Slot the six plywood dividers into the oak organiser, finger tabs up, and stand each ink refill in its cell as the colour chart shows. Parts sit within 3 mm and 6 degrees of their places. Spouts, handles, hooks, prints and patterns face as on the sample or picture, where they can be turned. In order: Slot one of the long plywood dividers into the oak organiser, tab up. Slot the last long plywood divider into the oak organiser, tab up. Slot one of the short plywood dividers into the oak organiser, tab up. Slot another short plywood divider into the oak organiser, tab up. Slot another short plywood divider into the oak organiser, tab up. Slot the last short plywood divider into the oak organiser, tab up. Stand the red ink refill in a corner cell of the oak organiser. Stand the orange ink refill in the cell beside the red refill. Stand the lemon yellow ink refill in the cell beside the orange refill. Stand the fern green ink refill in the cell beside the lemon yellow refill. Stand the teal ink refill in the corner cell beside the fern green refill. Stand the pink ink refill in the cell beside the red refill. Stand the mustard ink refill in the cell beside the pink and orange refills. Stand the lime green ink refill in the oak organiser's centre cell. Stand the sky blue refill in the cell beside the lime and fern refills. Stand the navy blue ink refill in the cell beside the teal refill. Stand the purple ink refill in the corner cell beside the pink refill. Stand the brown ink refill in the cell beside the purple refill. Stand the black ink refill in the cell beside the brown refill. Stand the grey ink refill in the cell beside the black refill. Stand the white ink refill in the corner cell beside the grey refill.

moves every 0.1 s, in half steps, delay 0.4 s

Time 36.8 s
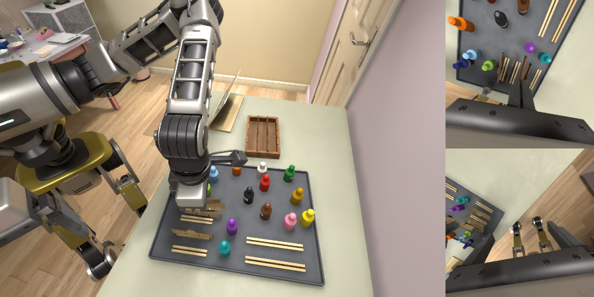C549 R434576266500600500421500438110e367532240 L486607303500600499497499400002e487531372

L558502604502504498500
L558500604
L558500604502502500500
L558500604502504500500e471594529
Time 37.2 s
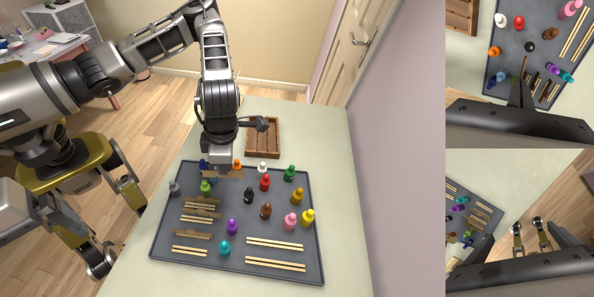C549 R434576266500600500421500438110e367532240 L498607325499600499494499400002e486544396

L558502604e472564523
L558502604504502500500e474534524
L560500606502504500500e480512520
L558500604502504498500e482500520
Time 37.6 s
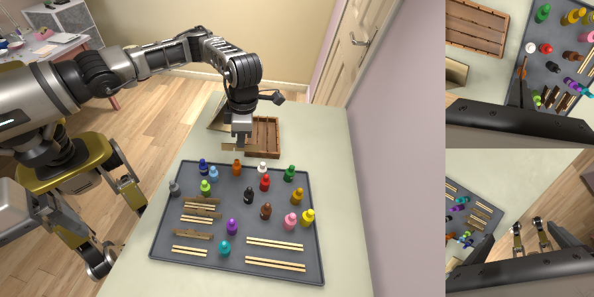C549 R434576266500600500421500438110e367532240 L510607347500600498492498400002e479568411

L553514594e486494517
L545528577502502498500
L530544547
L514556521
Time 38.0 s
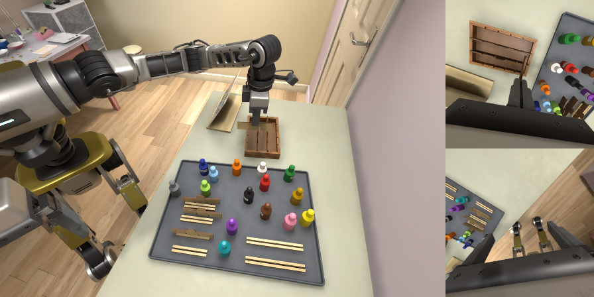C549 R434576266500600500421500438110e367532240 L523608369499600499489498401002e474578416

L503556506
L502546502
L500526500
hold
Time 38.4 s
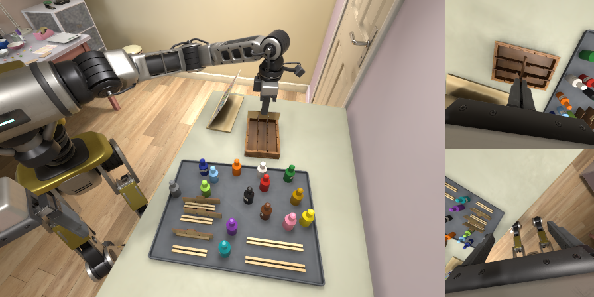C549 R434576266500600500421500438110e367532240 L532613385499600499487499401002e471578419

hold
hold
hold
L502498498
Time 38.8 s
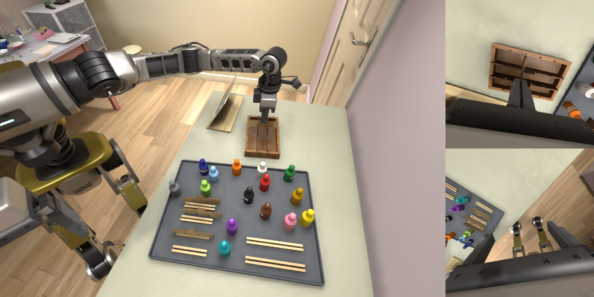C549 R434576266500600500421500438110e367532240 L532623386499600500487500401002e470580419

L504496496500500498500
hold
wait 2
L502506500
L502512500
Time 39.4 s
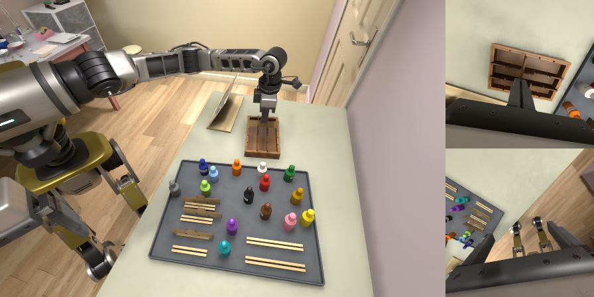C549 R434576266500600500421500438110e367532240 L533623386500600500487500401002e470580419

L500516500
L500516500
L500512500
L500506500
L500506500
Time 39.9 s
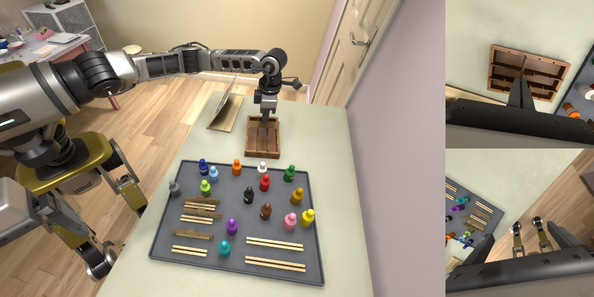C549 R434576266500600500421500438110e367532240 L533624386500600500487500401002e470580419

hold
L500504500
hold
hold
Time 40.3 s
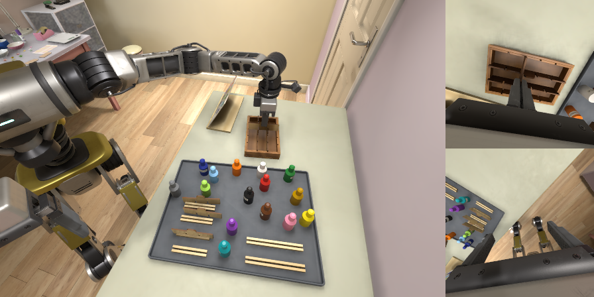C549 R434576266500600500421500438110e367532240 L533626386500600500487500401002e469581419

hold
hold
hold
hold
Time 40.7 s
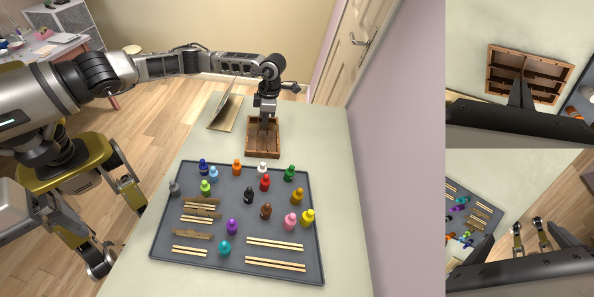C549 R434576266500600500421500438110e367532240 L533627386500600500487500401002e469581419

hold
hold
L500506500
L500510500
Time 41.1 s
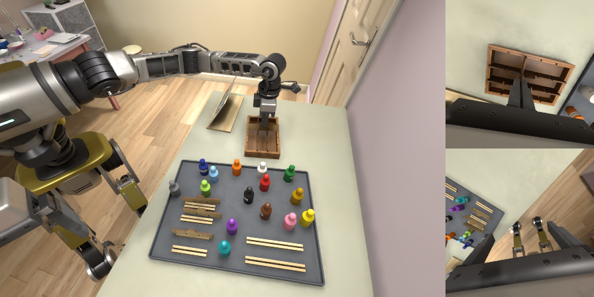C549 R434576266500600500421500438110e367532240 L533627386500600500487500401002e469581419

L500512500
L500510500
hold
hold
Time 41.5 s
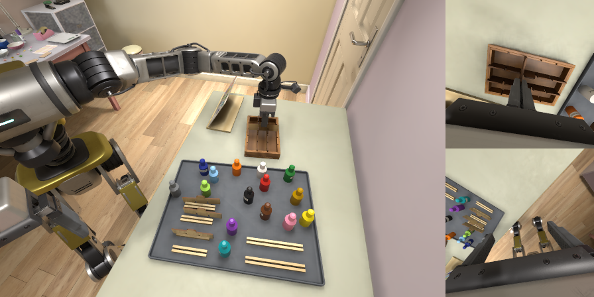C549 R434576266500600500421500438110e367532240 L533627386501600500487500401002e469581419

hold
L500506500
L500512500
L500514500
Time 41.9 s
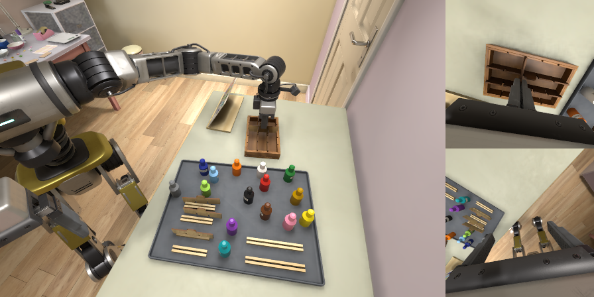C549 R434576266500600500421500438110e367532240 L533629386500600500487500401002e469581420

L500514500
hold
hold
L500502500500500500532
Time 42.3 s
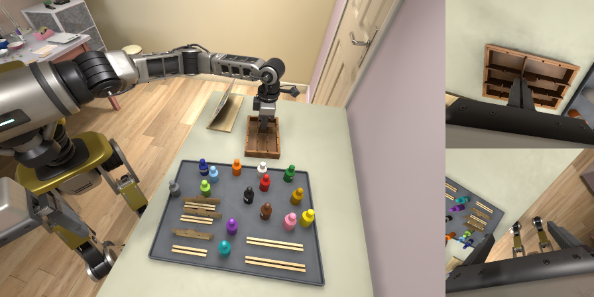C549 R434576266500600500421500438110e367532240 L533631386500600500487500401002e469581420

hold
hold
hold
L500496500
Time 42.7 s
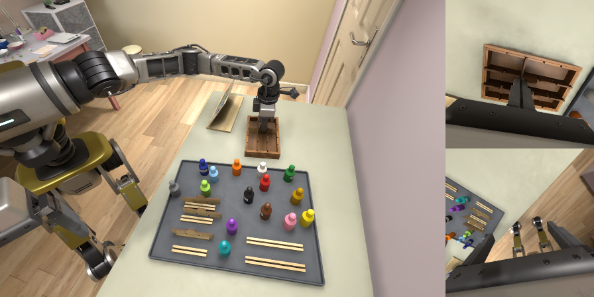C549 R434576266500600500421500438110e367532240 L533632386500600500487500401002e469582420

L500478500
L500454500
L498432496500502500500
L493422487500508500500
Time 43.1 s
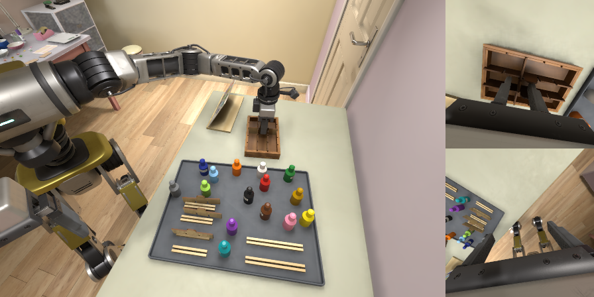C549 R434576266500600500421500438110e367532240 L533632386500600500487500401034e469582420

L470442459496526500500
L445472428492544499500
L432492411490554499500
L429500405488558499500
